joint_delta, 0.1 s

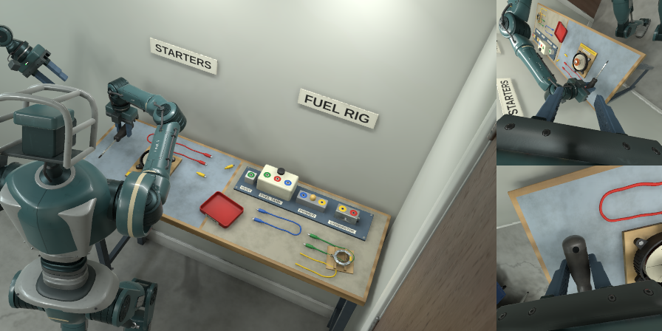R joints 102 2 -113 63 -68 76 -109, 536 12 62, 0 1 -100, -27 -96 -1, 33. L joints 102 56 -68 93 132 -88 -131, 441 175 338, 0 -71 -70, 0 70 -71, 55. Torso joints 385. Base. Camera -760 -548 1387, 68 4 -73, 15 -98 9

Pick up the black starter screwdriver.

R519517508524522493634467 B500500500
